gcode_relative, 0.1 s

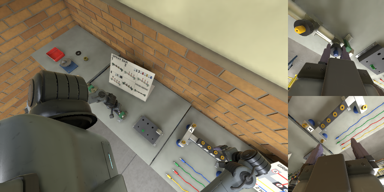R 561 -151 311, 0 0 -100, 0 -100 0, 94. L 87 409 106, 0 0 -100, 84 -54 0, 34. Base. Camera 182 55 1046, 15 37 -91, 92 -38 0

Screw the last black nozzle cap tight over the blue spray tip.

T2 G91 G1 X-0.7 Y-0.8 Z-0.1 A0.0 B0.0 C-11.8 S25.7
